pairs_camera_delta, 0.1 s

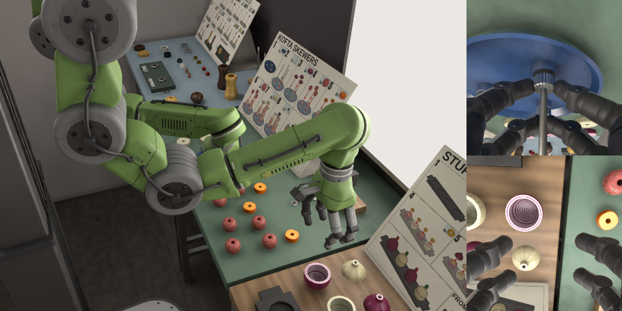R 192 152 910, 1 80 60, -41 -54 73, 56, tips 18 -36 147, 18 36 147, -18 36 147, -18 -36 146. L -42 10 1251, -10 31 94, -98 11 -14, 14, tips 18 14 146, 18 -16 146, -18 -5 144, -18 6 143. Base. Camera 795, -1 -80 -59

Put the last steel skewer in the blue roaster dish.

R: position x=+0 y=+0 z=+0 thumb thumb_x=+0 thumb_y=+0 thumb_z=+0 index index_x=+0 index_y=+0 index_z=+0 middle middle_x=+0 middle_y=+0 middle_z=+0 ring ring_x=+0 ring_y=+0 ring_z=+0 | L: position x=+1 y=+1 z=+1 rotation rx=+0.1 ry=+8.4 rz=+6.3 grip=-14 thumb thumb_x=+0 thumb_y=-13 thumb_z=-5 index index_x=+1 index_y=+19 index_z=-8 middle middle_x=+0 middle_y=+11 middle_z=-6 ring ring_x=+0 ring_y=-11 ring_z=-6 | base forward=+0 left=+0 turn_left=+0.0
